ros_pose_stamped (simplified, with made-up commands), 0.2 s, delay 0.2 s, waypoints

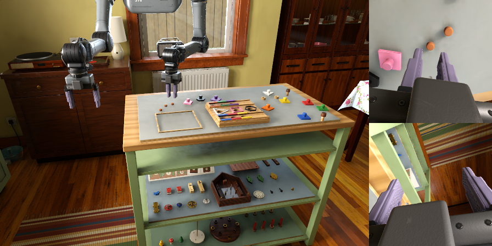R 596 -277 146, 0 0 -100, 0 -100 0, 94. L 317 85 69, 0 0 -100, -39 -92 0, 26. Base. Camera 1576 74 542, -89 5 -45, 6 100 -1
right_pose: {position: {x: 0.5964, y: -0.2767, z: 0.1457}, orientation: {x: 1.000, y: 0.000, z: 0.000, w: 0.000}}
right_gripper: {position: 0.0940}
left_pose: {position: {x: 0.3173, y: 0.0851, z: 0.0687}, orientation: {x: 0.980, y: -0.199, z: -0.001, w: 0.001}}
left_gripper: {position: 0.0258}
base: {forward: 0.0000, left: 0.0000, turn_left: 0.000}

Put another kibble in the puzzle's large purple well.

right_pose: {position: {x: 0.5965, y: -0.2768, z: 0.1465}, orientation: {x: 1.000, y: 0.000, z: 0.000, w: 0.000}}
left_pose: {position: {x: 0.3176, y: 0.0860, z: 0.0618}, orientation: {x: 0.979, y: -0.202, z: -0.001, w: 0.002}}
base: {forward: 0.0001, left: 0.0000, turn_left: 0.000}
